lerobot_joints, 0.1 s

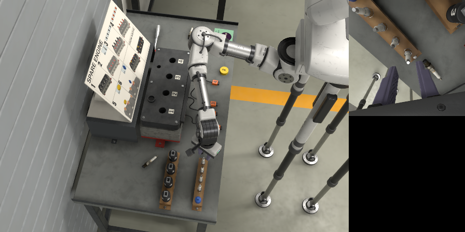R joints 10 101 -96 119 97 -79 48, 519 326 128, 1 1 -100, 87 -50 0, 30. Torso joints 644. Base. Camera 530 1017 1681, 8 -48 -87, -99 -16 0
{"j1.pos": 9.7, "j2.pos": 101.2, "j3.pos": -95.6, "j4.pos": 119.0, "j5.pos": 96.7, "j6.pos": -79.4, "j7.pos": 48.2, "grip.pos": 27, "t1.pos": 643.9, "forward.pos": 0.0, "left.pos": 0.0, "turn_left.pos": 0.0}

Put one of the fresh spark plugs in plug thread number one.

{"j1.pos": 9.3, "j2.pos": 99.2, "j3.pos": -98.7, "j4.pos": 119.0, "j5.pos": 93.5, "j6.pos": -77.6, "j7.pos": 48.7, "grip.pos": 27, "t1.pos": 643.2, "forward.pos": 0.0, "left.pos": 0.1, "turn_left.pos": 0.0}
